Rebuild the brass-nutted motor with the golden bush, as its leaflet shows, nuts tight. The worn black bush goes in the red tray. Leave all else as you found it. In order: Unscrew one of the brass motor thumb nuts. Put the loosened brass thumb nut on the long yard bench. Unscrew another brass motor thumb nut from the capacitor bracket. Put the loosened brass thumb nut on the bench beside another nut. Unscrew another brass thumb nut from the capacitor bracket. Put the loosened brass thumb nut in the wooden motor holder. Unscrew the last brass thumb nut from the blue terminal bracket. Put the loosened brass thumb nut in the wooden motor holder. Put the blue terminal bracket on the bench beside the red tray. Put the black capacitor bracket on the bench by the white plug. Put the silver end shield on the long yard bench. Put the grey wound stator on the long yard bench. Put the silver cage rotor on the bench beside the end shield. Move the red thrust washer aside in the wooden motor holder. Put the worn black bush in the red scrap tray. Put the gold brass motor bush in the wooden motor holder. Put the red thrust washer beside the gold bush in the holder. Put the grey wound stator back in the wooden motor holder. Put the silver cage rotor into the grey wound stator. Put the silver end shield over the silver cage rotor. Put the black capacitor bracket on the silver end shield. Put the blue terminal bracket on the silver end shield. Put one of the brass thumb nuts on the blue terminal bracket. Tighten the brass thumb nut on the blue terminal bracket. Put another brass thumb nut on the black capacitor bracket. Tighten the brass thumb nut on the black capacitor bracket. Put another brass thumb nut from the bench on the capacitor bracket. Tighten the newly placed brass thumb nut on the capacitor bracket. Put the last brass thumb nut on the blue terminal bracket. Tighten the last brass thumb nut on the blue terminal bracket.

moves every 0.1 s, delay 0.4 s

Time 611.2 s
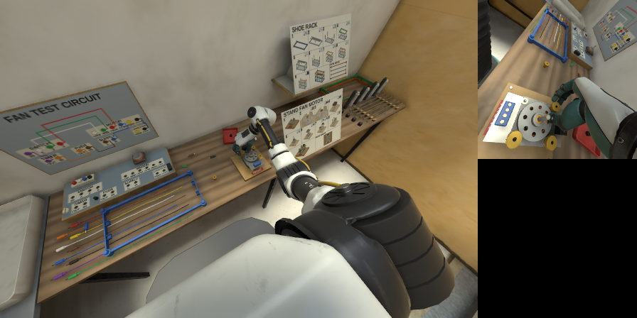C555 R507669376500600501407500464023t514528624i524566625m506566625r490540561l479540555e544618311 E471555

hold
Rr500500502
hold
Rt501504500i500496500m500495500
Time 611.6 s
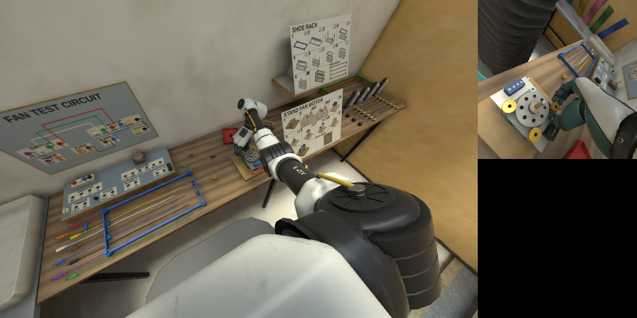C555 R507669376499600500432499427023t514528624i524566625m506566625r490540563l478539559e532607320 E471555

Rr500500501
R500501499500507500500i500496500
R500501499500523499500t501507498i499496499m500497498r499500500
R500501499500538499500t502518494i498492497m499492496r500500497l501500498
R500500498501548500500t503525490i498487495m499488494
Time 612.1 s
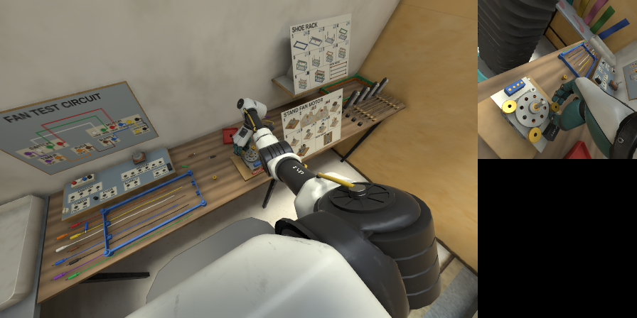C555 R507669376500600500432500427022t514529624i524565625m506565625r490540565l478539559e531607320 E471555

R500500498501553500500t503525490i498486495r500500497l501501497
R499500498501557501500t503526488i498485494m500488494r500500497
R499500498500558501500t504526489m500487494r500500497l500500498
R498500498501558501500t503523491i497486495m500488495r500500497l500500498
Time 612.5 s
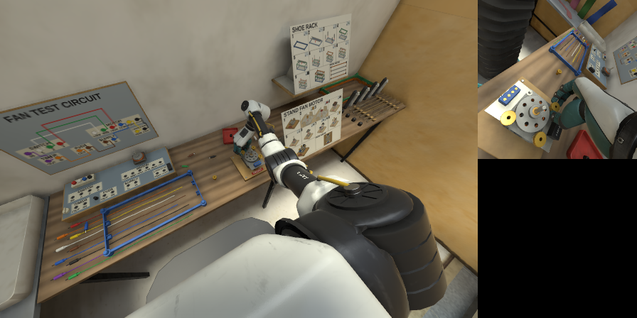C555 R507669376501600500415501448014t515533623i524562625m506562624r490540565l478539559e539614315 E471555

R498500498501558500500t504520492i497488496m500489496r500500497l500500498
R498500498501556500500t503516495i498491498m500492498l500501498
R498500499501539500500t503512496i498493498m500494498r500501497l500501498
R499500499501518500500t503508498i498495498m500495498l500501498
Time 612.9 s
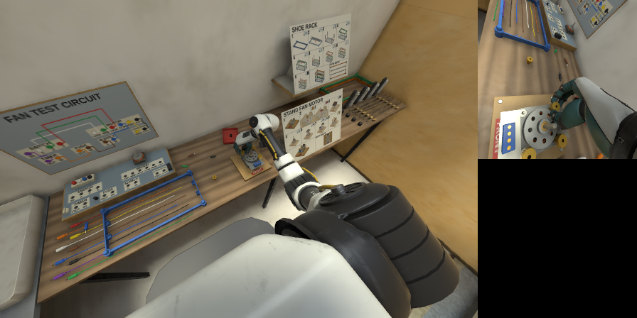C555 R507669376501600500402501520011t514535623i525561625m506561624r490540561l479540556e554625298 E471555

Rt503505499i499496499m500496499l500501498
Rt503504499i499497499m500497499r499501499
Rr499502500
Rt501503499i499498499m500498499r500501500
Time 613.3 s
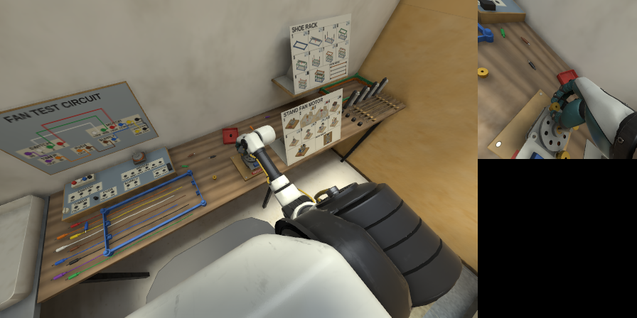C555 R507669376499600500440500580013t513533623i524561625m506562625r490541558l478541553e550633283 E471555

R499501499500499499500t500501500i500499500m500499500r501499500
R499501499499491499500t500498500i500502500m500502500
R499501499499472500500t500496500i500504500m500504500r500499500
R500501500500454500500
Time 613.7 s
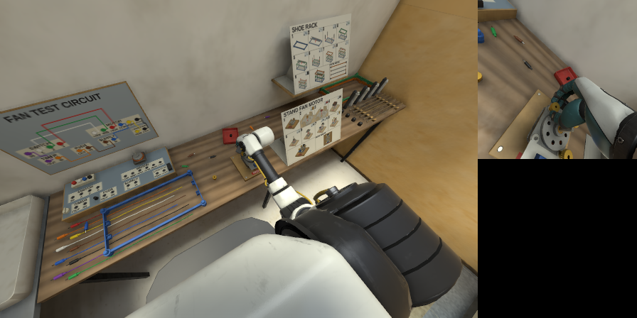C555 R507669376499600500442499581014t515532624i524562625m506562625r490542557l478542551e550633283 E471555

R500500500500444500500t500498500i500502500
R500500501500442501500m500501500r500500502l500499501
R499499501500441501500
R500499501500441501500l500500501
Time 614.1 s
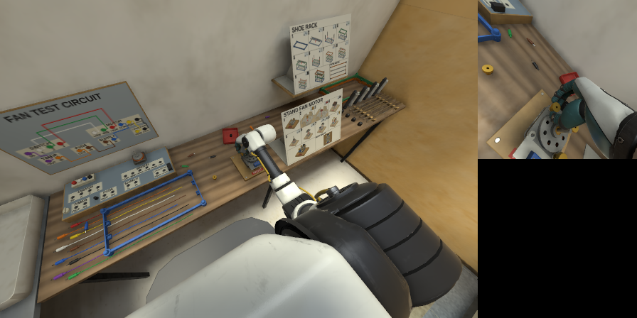C555 R507669376500600500424501565020t514530624i524565625m506565626r491541557l478542551e552632286 E471555

R499499500499444501500t500499500r500500502l500499502
R498500500499448501500r500500503l501499504
R498500499499454500500r500500504l500500503
R499499498500468500500r499500504l500500503
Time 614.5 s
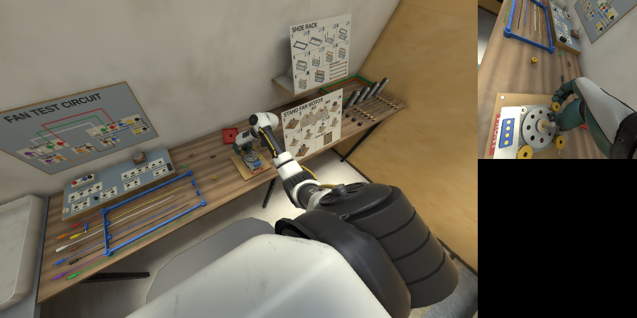C555 R507670376501600501400501492022t514529624i524566625m506566626r491541558l478541552e552623302 E471555

R499499498500484499500t500499501r499500502
Rr500500502l500500502
Rr500500502
Rl500500501
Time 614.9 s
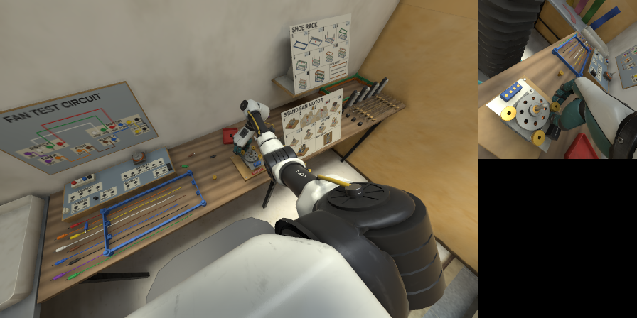C555 R507670376499600500427500432023t515528624i524566625m506566626r491541562l478540556e535611318 E471555

R500501499500501500500t501504499i500499500m500498499r500499502l501499502
Rt502519495i499491498m499491497r500500499l501499500
R500501499500508500500t501505499i500498499m500498499r500500501l501499501
R499500499500524500500t502520493i499490497m500491497r500500498l500500499
R499500499500538500500t505536482i497483494m499483492r500500497l500500497
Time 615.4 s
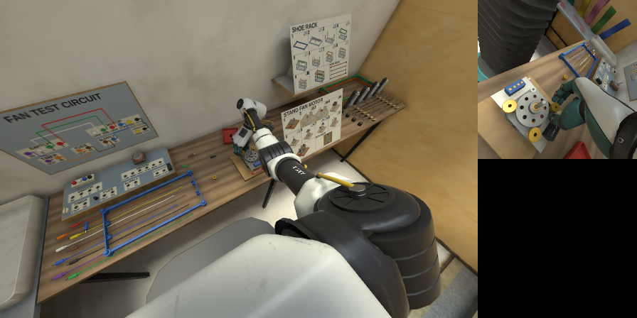C555 R507669376500600500433500426024t514527625i524566625m506566626r490541565l478540558e531607320 E471555

R500500498500547500500t505539478i497481492m499481490l501500497
R499500498500553500500t506537480i497481492m499482491r500500497l501501498
R498500498500557500500t504532484i497482493m500484493r500500497l501501498
R498500498501558500500t504529487i496486495m500487494l500500498
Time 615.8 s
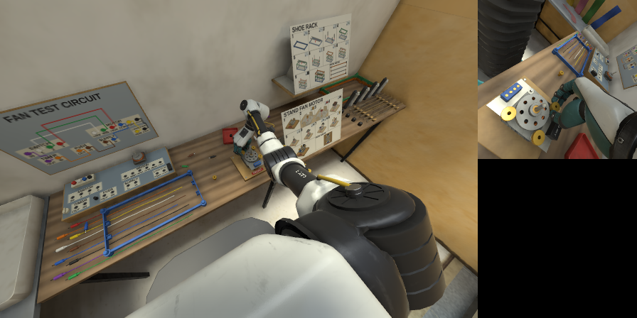C555 R507669376500600500419500442013t515534623i524562624m506562624r490540565l479539558e535611318 E471555

R498500498501558500500t503522491i497489497m501491497r500500497l500500498
R498500498501557500500t503515495i498493498m500494498r500501497l500500498
R498501499501556500500t502509498i499496499m500497499l500501498
R498500499501539500500t502506499i498497499m501498499r500501498l500501498
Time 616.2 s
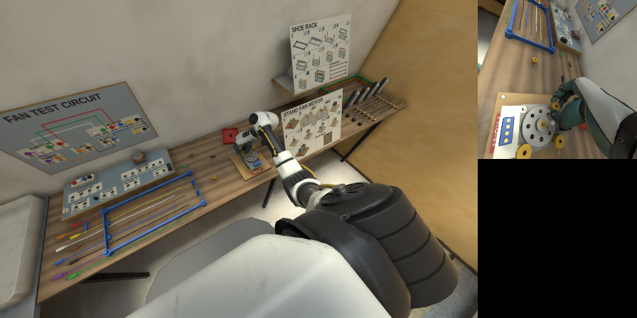C555 R507669376501600499401501511010t515535623i525561624m505560624r490540561l479540555e551623303 E471555

R498500499501519500500t502504499i499498499m501499499r500501498
R499501500t503503499i499499499m501499499r499501499
Rt503502500i499499500m500499500r500501501l500500501
Rt503505499i499498500m500498500r500500502l500500502
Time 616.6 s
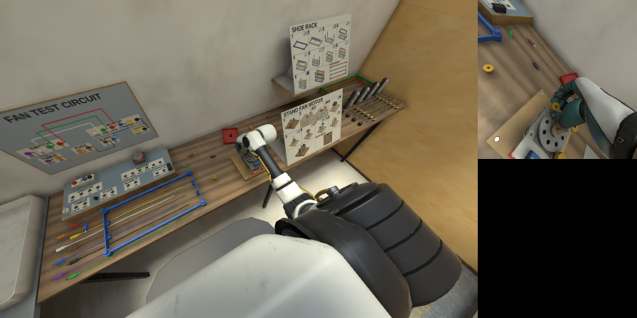C555 R507669376500600500435500576013t514534624i524561625m505561625r490541558l479541552e552631286 E471555

Rt501504499i500498500r500500501l500500501
R499501499500499499500t500501499i500499499m500500499r500500499l500500499
R499501499500491499500t499498500i500502500m500502500
R499501500499472500500t500497500i500503500m500504500
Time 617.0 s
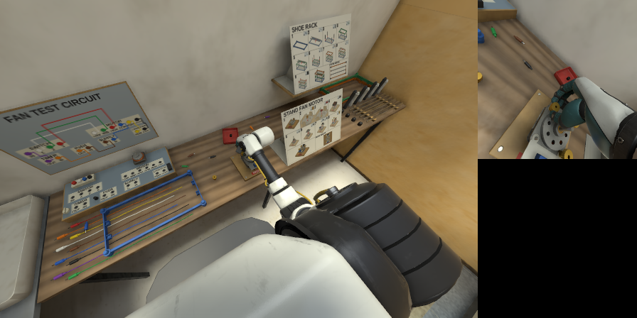C555 R507669376499600500442499581015t515532624i523563625m506562625r490542558l478541552e550633283 E471555

R500501500499454500500i500503500
R501500501500445500500i500501500
R500500500500442501500t500498500m500499500r500499502l500500501
R499500500500441501500m500499500
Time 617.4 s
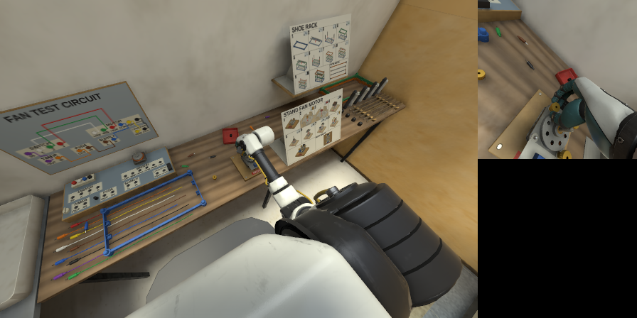C555 R507669376500600500435500576017t514531624i524563625m506564625r490542557l478541551e550633283 E471555

R499500501500441501500t500498500l501498502
R499499501500444501500r500500502l501499502
R499500500499449500500
R499500499499454500500m500501500r500500502l500500502
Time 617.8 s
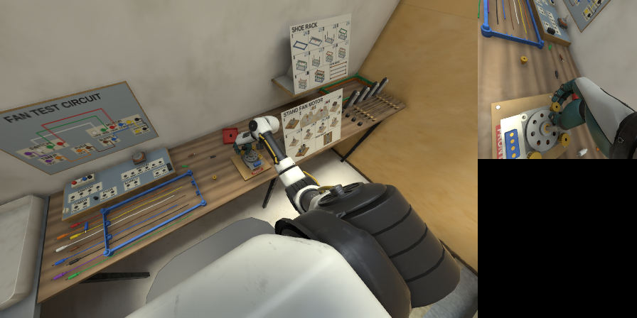C555 R507670376501600500400501502021t514529624i524565625m506565625r490541558l478541552e552623302 E471555

R499499498499468500500i500501500r500500502
R499499498500484499500l500500502
Rr500500502
Rr500500502l500500502
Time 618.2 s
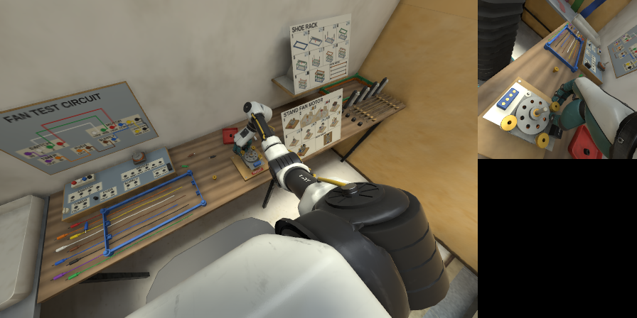C555 R507670376500600501418500442022t515528624i524565625m506565625r490541560l478540554e540614314 E471555

hold
Rr500500502l500500502
Rt500503500i500497500m500497500r500499503l501499503
R500501499500501500500t501508498i499496499m500496499r500499502l501499502
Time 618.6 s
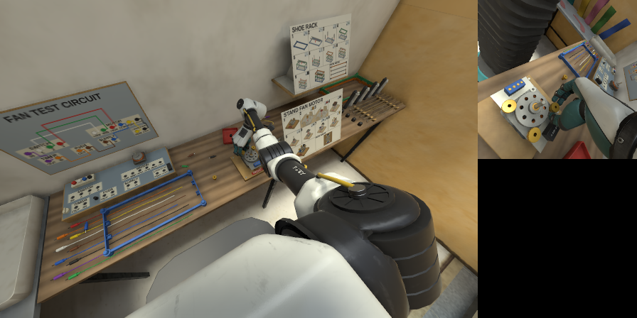C555 R507669376500600501433500426023t515528624i524566625m506566625r490541562l478540556e531608320 E471555

R500501499500502500500t500501500i500498500m500498500
R500501499500515500500t501512497i499494499m500495498l500500499
R500500499500532500500t504530488i498486495m499486494r500500497l500500498
R501500498500544500500t507545474i497477489m499478488l501500497
R500500498500550500500t507541477i497478490m499481490r500500497
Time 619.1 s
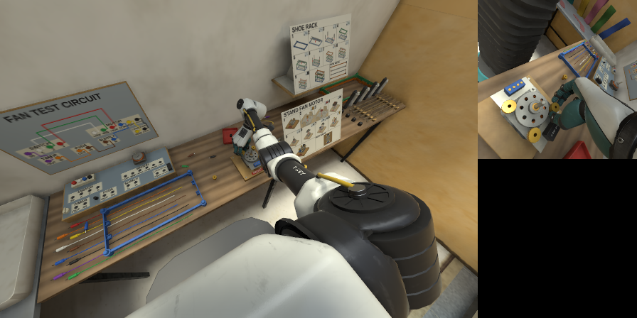C555 R507669376500600500432500427017t515531624i523563625m506563625r490540566l479539560e531608320 E471555

R499500498500555500500t506536481i496480492m500482492r500500497l501501497
R497500497501557501500t506529486i494485495m502486494
R497500497501558501500t505522491i495488496m504491497r500500497l500500498
R496500498501558501500t505514495i495490497m504498499r500500497l500500498
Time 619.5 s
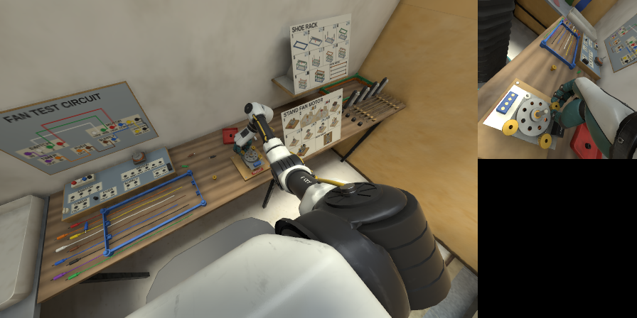C555 R507669376501600500407501463009t514536623i526560624m504560623r490540563l479539557e541616313 E471555

R496501498501557500500t504508498i495492498m503500500l500500498
R495500497501549500500t502503499i496493498m502503501r499501497l500501498
R496500497501529500500t502502499i497494498m501504501
Rt504501500i499496499m500503501r499501499l500501499
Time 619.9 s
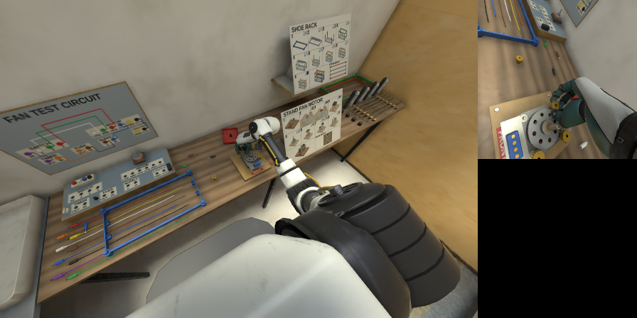C555 R507669376501600499408501539007t514537623i527562625m504557623r491540560l479539554e555626296 E471555

Rt505501500i499497499r500502501l500501500
Rt506503499i499495498l500500501
Rt503505499m501500500r500501501l500500501
R498501499500499500500t499502500i500498500m500499500r500499500
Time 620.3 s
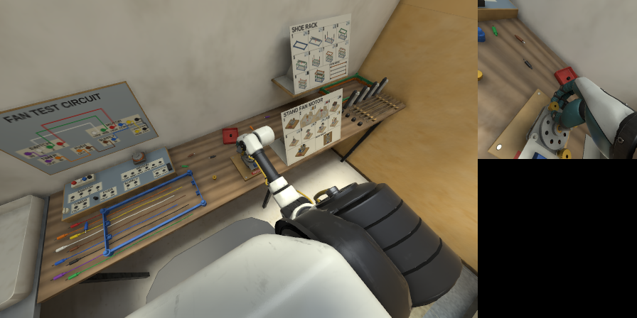C555 R507669376500600500442500581013t512534623i524563626m506560624r490541557l479540552e550633283 E471555

R498501499500497500500t497499500i500501500m500500499r500499499l500500499
R498501499499481500500t498497500i500504501m500502500
R499502500499461499500t499496500i500505500m500503500
R500502500500448500500m500502500
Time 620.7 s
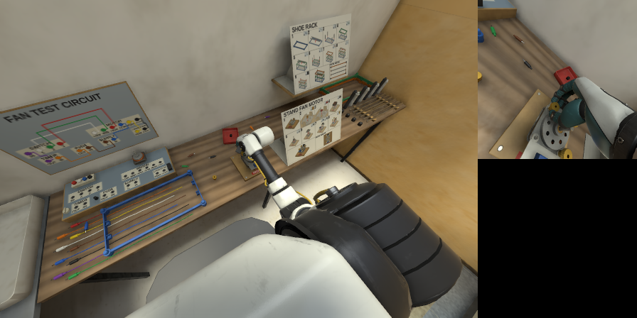C555 R507669376500600500442500582014t517533624i524562625m506561625r490542558l478541553e549633283 E471555

R500501500500443500500
R500500501500441501500
R500500501500441501500
R499500501500443501500
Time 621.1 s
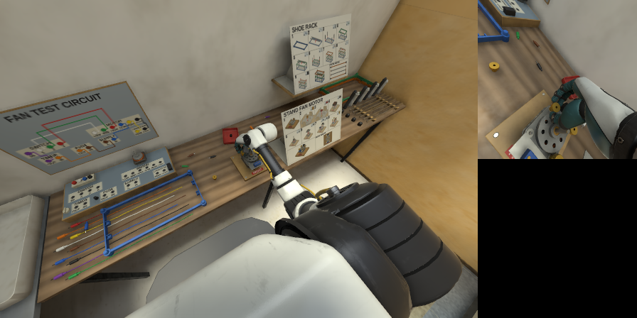C555 R507669376501600500418501557021t514530624i524566626m506564625r490541557l478541552e553631288 E471555

R499500500500446500500
R499500500499450500500t499499500
R498500499499459500500
R498499498499476500500
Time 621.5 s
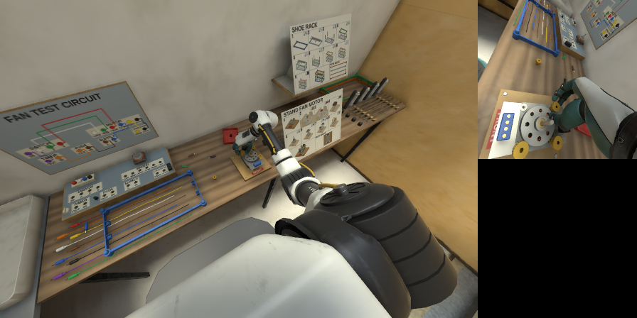C555 R507670376500600501402500483022t514529624i524567625m506565625r490541557l478541552e551622304 E471555

R499499498500490499500t500499500i500499500m500501500r500500502l500500502
Rt501499500r500500504l501498503
Rm501501500r500499503l501499505
R500501499r500499506
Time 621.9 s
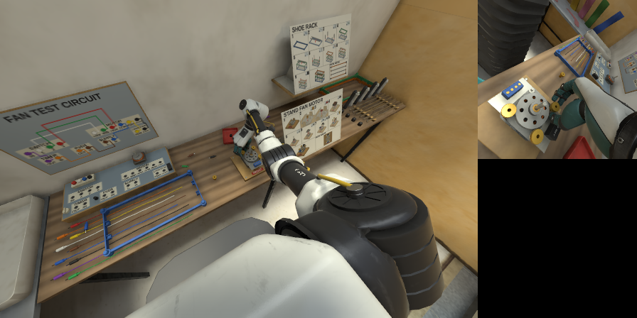C555 R507670376499600500430500429023t514528624i524568625m506565625r490541557l478541552e534610319 E471555

Rl500500502
Rr500500504l500500502
hold
Rr500500501l500500502
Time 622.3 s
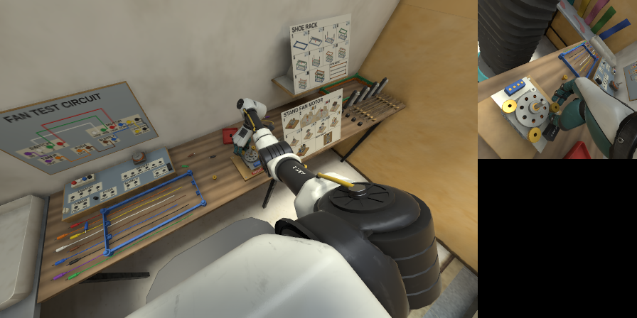C555 R507669376500600500433500426024t514527624i524567625m506566625r490541561l479539556e531608320 E471555

hold
R500501499
hold
Rt501503500i499496500m500497500
R500500499500501500500t501504500i499495500m500496500
R500500499500503500500
R500500499500516500500m500499500
R500501499500532500500t501513496i499494497m499494497r500501498l501500499
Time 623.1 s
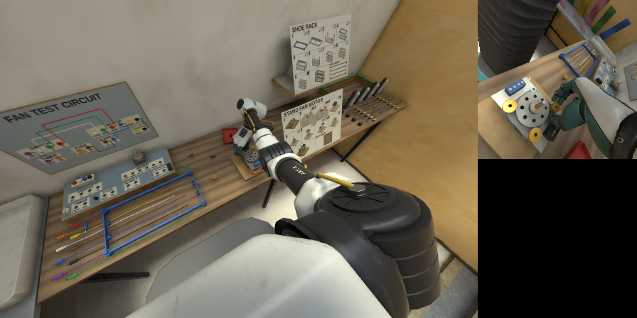C555 R507669376500600500433500426024t514527624i524566625m507566625r490540566l478539559e531607320 E471555

R501501498500545500500t502523491i498489495m499490495r500500497l501500497
R500500499500552500500t503525490i498487495m499488494
R499500498500557500500t504529486i498484494m500485493r500500497
R499500498501558500500t505532484i497481493m500483492r500500497l500500498
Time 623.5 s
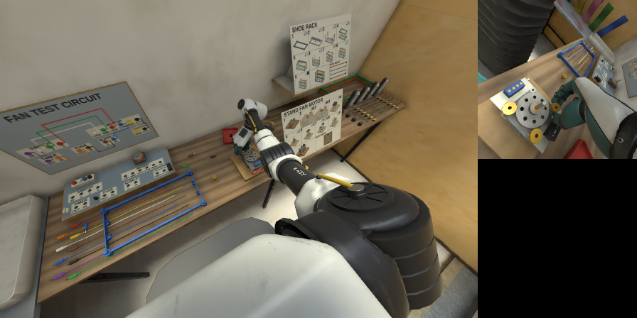C555 R507669376500600500427500432017t515531624i523562626m507563625r490540566l478539559e534610319 E471555

R499500498501558500500t504531485l501501498
R498500498501557500500t504529487i497483494m499484493r500500497l501501498
R499500499501557500500t504525489i498485494m498486494l500501498
R499500499501547500500t503519493i498489496m499490496r500501497l500500498
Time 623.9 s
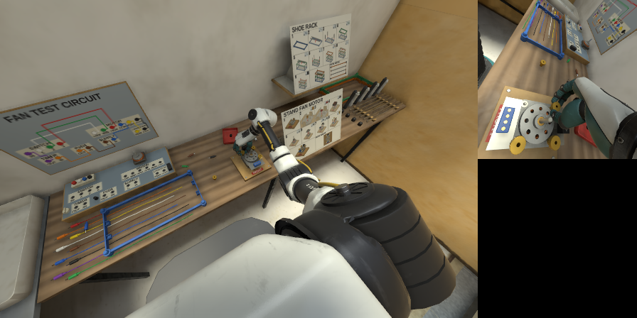C555 R507670376501600499400501493012t515535623i524561624m506562624r490540563l479539556e550622305 E471555

R499500499501527500500t502513496i498493498m499493498l500500498
Rt502508498i498495499m500495499l500501498
Rt502505499i499497499m500497499r499501498
Rt501502499i499498499m500498499r499501499
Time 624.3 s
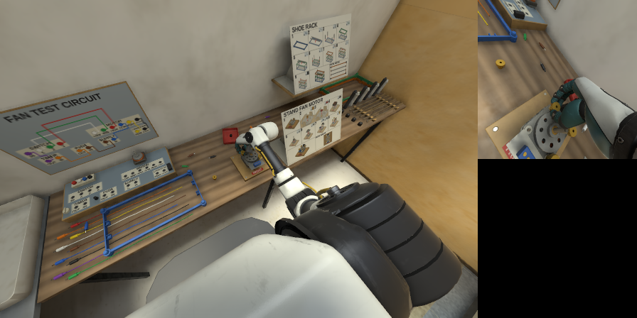C555 R507670375500600499424501565011t515535623i525560625m507562624r490540559l479540554e553631287 E471555

Rt501501499i499498499m500499499
Rt500501500i500499500m500499500r500500501
R500500499500497500500t499500500i500501500m500501500r501499501
R500500499500480500500t500498500i500502500m500503500
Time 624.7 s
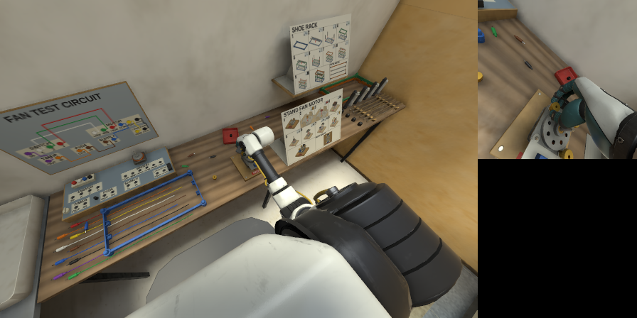C555 R507669376499600500442500581014t515533624i524561625m506562625r490541557l479541551e550633283 E471555

R500501500500460500500t500497500i500503500m500503500
R500501500500447500500
R500500500500442500500
R499500500500441501500i500501500l500499501
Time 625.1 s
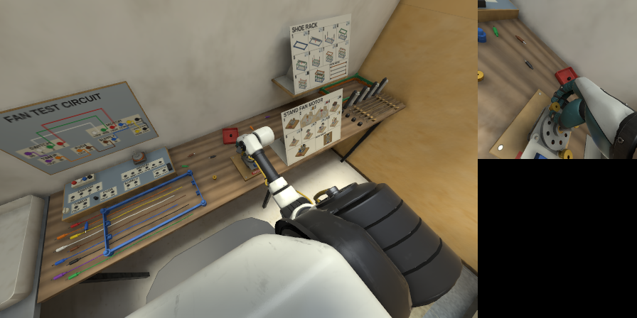C555 R507669375500600500439500579016t515532624i524563625m506564625r490541557l478541551e550633283 E471555

R499500501500442501500t499498500
R499500501499443501500
R498500500499447501500
R498500499499450501500
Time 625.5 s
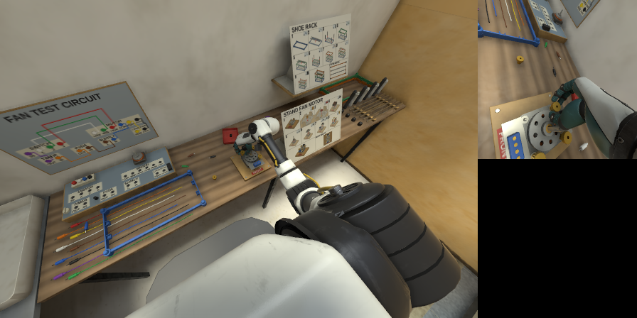C555 R507670376501600500402501520020t516531624i524566625m506566625r491541557l479541551e555627296 E471555

R498500498499460500500
R498499498499477500500
Rr500500501
Rr499499502l500500502
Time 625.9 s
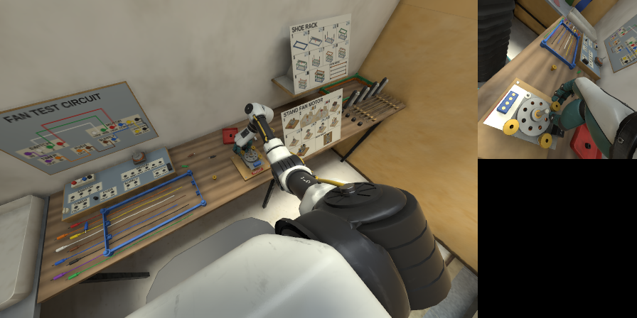C555 R507670376500600501415500448022t516529624i524566625m506566625r491541557l478541552e542616313 E471555

Rt500499501r499501504l501499505
Rr499500504
Rr500499504l500500503
Rr500499503l500500502
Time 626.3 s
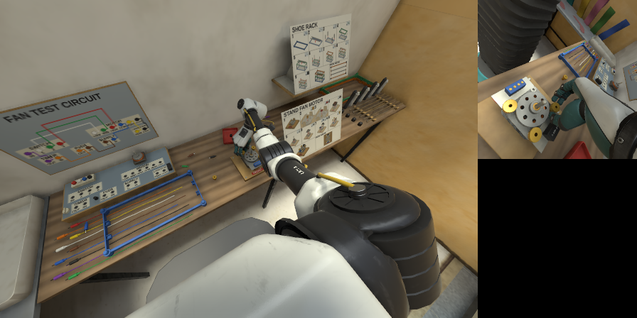C555 R507669376499600500433500426023t515529624i524566625m506566625r491541558l478540552e532607320 E471555

Ri499500500l500500502
Rr500500502
Rl500500501
Rr500501502
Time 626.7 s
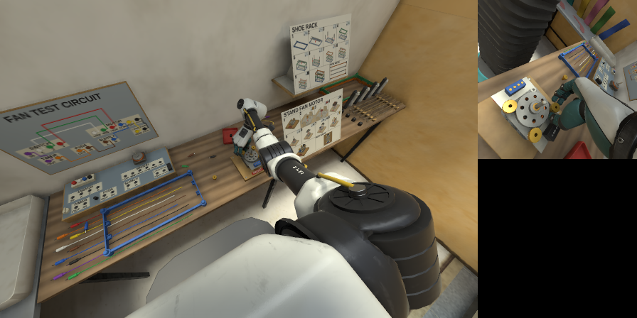C555 R507669376500600500433500426024t515528624i524566625m506566625r490540563l479540557e531607320 E471555

Rl500499501
Rt500505500i500495500m500495500
Rt501512497i500495498m500495498r500500499l501500500
R499500499500503500500t500503500i500497500m500497500r500500499
R499501499500518500500t501511497i499495499m500495498l500500499
R500500499501534500500t502522492i499489497m500489496r500500497l500500497
R500500498501546500500t503531486i498484494m499486493
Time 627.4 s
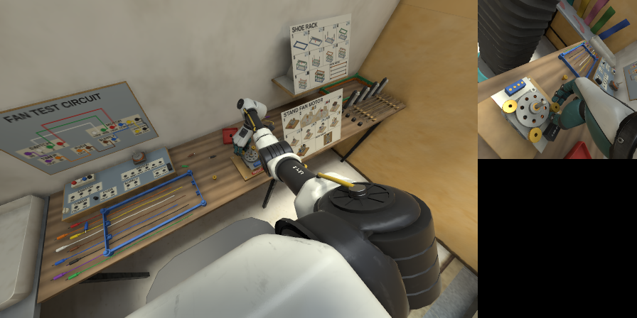C555 R507669376500600500432500426016t515531624i523562625m506563625r490540566l479539560e531607320 E471555

R500500498500552500500t503526489i498486495m499488495r500500497
R499500498500557500500t503521492i497489496m500489496r500500497l501501498
R498500498500559500500t503517494i498490497m500491497l501501498
R498500498501559500500t503512496i498493498m500494498r500500497l501501498
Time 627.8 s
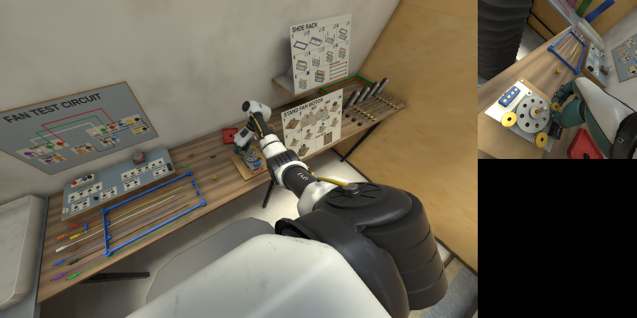C555 R507669376500600500413501450012t515534624i524561625m506562625r490540564l479539558e538613316 E471555

R499501499501558500500t503508498i499495499m500496499r500500497l500500498
R499501499501557500500t503505499i499497499m501497499l500500498
R499500499501545500500t503504499i499497499m501498499r500501498l500500498
R499500499501525500500t503503499i499498499m500498499l500501499
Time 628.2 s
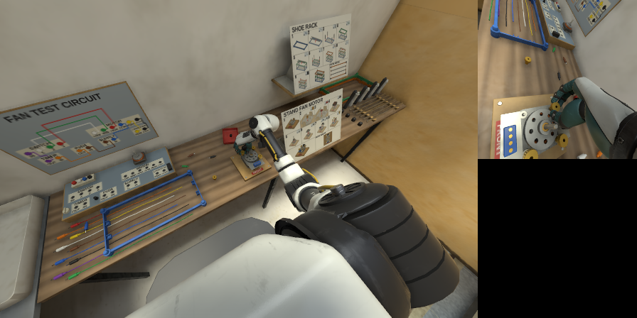C555 R507669376501600499403501524012t514534624i524561625m506562625r490540561l479540555e553625300 E471555

Rt503502499m500498499r500502500l500500501
Rm500497499r500501502l500500502
Rt504507498i499496499m500495498
Rt503507499m500496499r499500500l501500500
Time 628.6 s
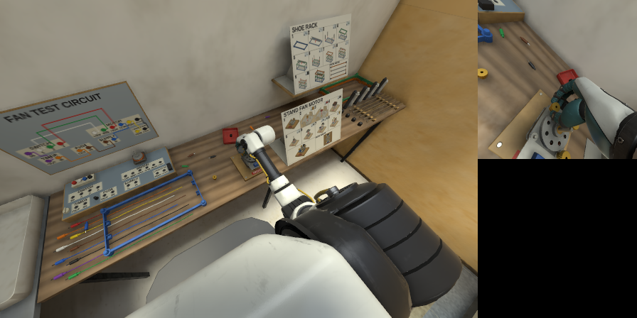C555 R507669376499600499439500580014t514533624i524561625m507563625r490541558l479540552e551632284 E471555

Rt500502500i500499500m500499500r500500499l500500499
R500501499500495500500t499498500i500501500m500502500
R500501500500477500500t500496500i500503500m500504500
R500501500500458499500
R500501500500447500500t500498500i500502500
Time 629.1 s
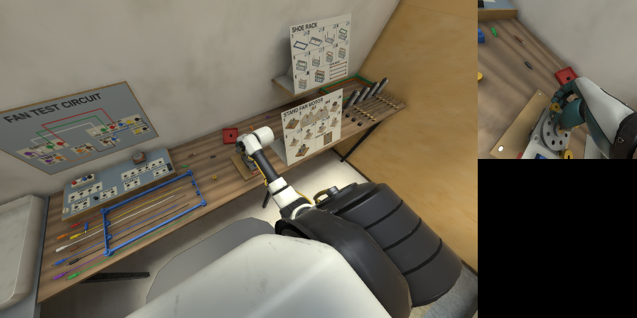C555 R507669376500600500442500581015t515532624i524562625m507563625r490542560l479540554e550633283 E471555

R499500500500442501500t500499500r500500501l500500501
R499500500500441501500i500501500r500499503l501499503
R499500501500440501500r500499504l501499504
R499499500499449501500t500499500
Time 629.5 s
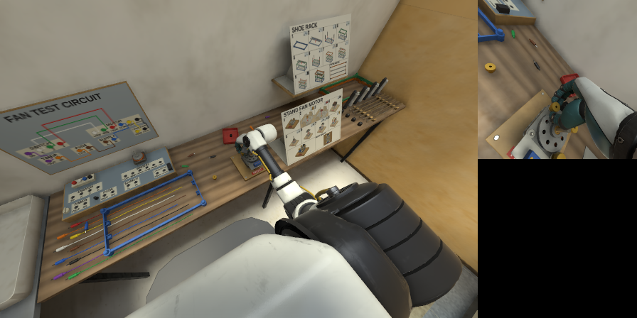C555 R507669376501600500422501562021t514529624i524564625m507566625r490542559l478540553e554630288 E471555

R498499499499470501500r500500502
Rr499500502l500500502
R500500498500498500500t500499500
Rr500500502
